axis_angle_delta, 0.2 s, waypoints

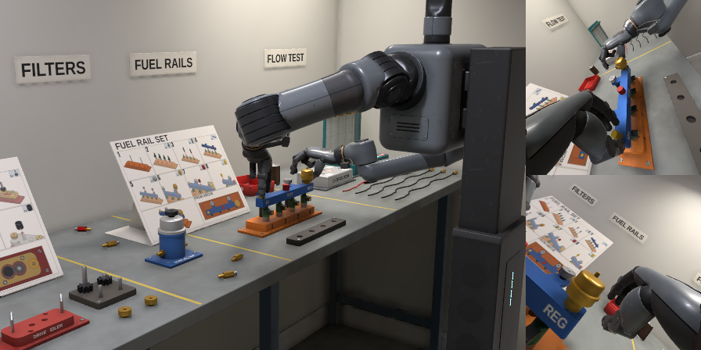R 547 -159 112, 60 13 -79, 77 16 61, 28, tips 17 24 123, 26 69 125, 6 69 124, -13 40 66. L 481 117 126, 0 0 -100, -51 86 0, 26, tips 17 -25 124, 25 -68 124, 6 -68 124, -13 -40 66. Base. Camera -581 1487 544, 60 -77 -21, -79 -61 0

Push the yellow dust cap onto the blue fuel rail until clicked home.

right position: 0.0 -0.3 0.5; rotation: 0.30 0.42 0.86 0.7; gripper: 3.7; thumb: 0.0 -0.7 0.0; index: 0.1 0.6 0.0; middle: 0.0 0.7 0.0; ring: 0.0 0.0 0.0
left position: 0.1 0.2 0.5; rotation: -0.82 -0.55 -0.13 0.6; gripper: 3.4; thumb: 0.0 0.6 0.0; index: 0.1 -0.6 0.1; middle: 0.0 -0.6 0.0; ring: 0.0 0.0 0.0
base: 0.0 0.0 -0.1
